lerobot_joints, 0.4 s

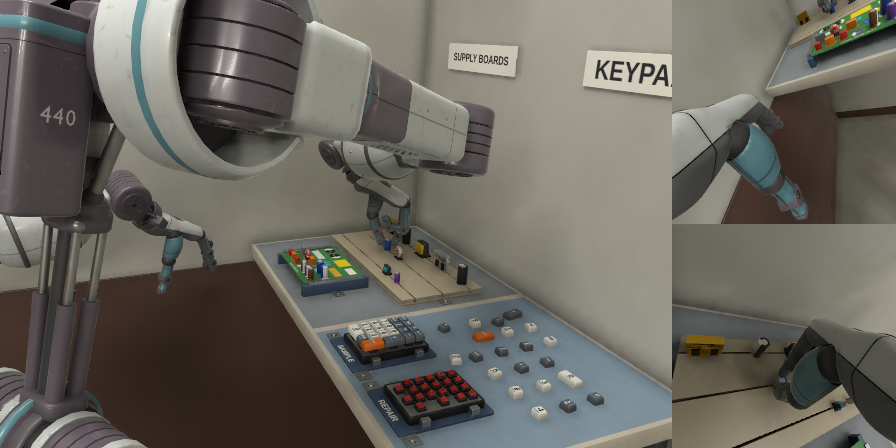R joints 88 10 -93 71 49 -105 133, 773 9 46, 0 -1 -100, 33 -94 1, 3, tips 21 40 153, 24 73 156, 8 54 93. L joints -14 36 6 135 20 -64 22, 425 338 -13, 5 2 -100, -100 2 -5, 119, tips 21 14 152, 30 -130 154, 6 -130 154. Torso joints 534. Base. Camera -410 -621 528, 79 52 -32, 56 -83 2
{"right_j1.pos": 88.0, "right_j2.pos": 9.9, "right_j3.pos": -93.4, "right_j4.pos": 71.5, "right_j5.pos": 49.4, "right_j6.pos": -105.3, "right_j7.pos": 132.7, "right_grip.pos": 2, "right_thumb_x.pos": 21.4, "right_thumb_y.pos": 40.5, "right_thumb_z.pos": 153.1, "right_index_x.pos": 24.3, "right_index_y.pos": 73.0, "right_index_z.pos": 155.5, "right_middle_x.pos": 8.3, "right_middle_y.pos": 54.1, "right_middle_z.pos": 93.0, "left_j1.pos": -13.7, "left_j2.pos": 36.5, "left_j3.pos": 6.0, "left_j4.pos": 134.6, "left_j5.pos": 20.4, "left_j6.pos": -64.5, "left_j7.pos": 21.9, "left_grip.pos": 100, "left_thumb_x.pos": 21.4, "left_thumb_y.pos": 13.5, "left_thumb_z.pos": 151.9, "left_index_x.pos": 29.9, "left_index_y.pos": -129.6, "left_index_z.pos": 153.6, "left_middle_x.pos": 5.8, "left_middle_y.pos": -130.1, "left_middle_z.pos": 154.5, "t1.pos": 533.9, "forward.pos": 0.0, "left.pos": 0.0, "turn_left.pos": 0.0}

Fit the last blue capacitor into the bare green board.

{"right_j1.pos": 90.2, "right_j2.pos": 12.5, "right_j3.pos": -94.7, "right_j4.pos": 77.9, "right_j5.pos": 49.2, "right_j6.pos": -104.1, "right_j7.pos": 129.3, "right_grip.pos": 0, "right_thumb_x.pos": 22.4, "right_thumb_y.pos": 51.9, "right_thumb_z.pos": 150.2, "right_index_x.pos": 26.1, "right_index_y.pos": 63.0, "right_index_z.pos": 152.0, "right_middle_x.pos": 8.3, "right_middle_y.pos": 53.8, "right_middle_z.pos": 86.1, "left_j1.pos": -13.7, "left_j2.pos": 36.5, "left_j3.pos": 6.0, "left_j4.pos": 134.8, "left_j5.pos": 20.4, "left_j6.pos": -64.5, "left_j7.pos": 21.9, "left_grip.pos": 100, "left_thumb_x.pos": 21.3, "left_thumb_y.pos": 13.5, "left_thumb_z.pos": 151.9, "left_index_x.pos": 30.0, "left_index_y.pos": -129.6, "left_index_z.pos": 153.6, "left_middle_x.pos": 5.8, "left_middle_y.pos": -130.1, "left_middle_z.pos": 154.5, "t1.pos": 533.6, "forward.pos": 0.0, "left.pos": 0.0, "turn_left.pos": 0.0}
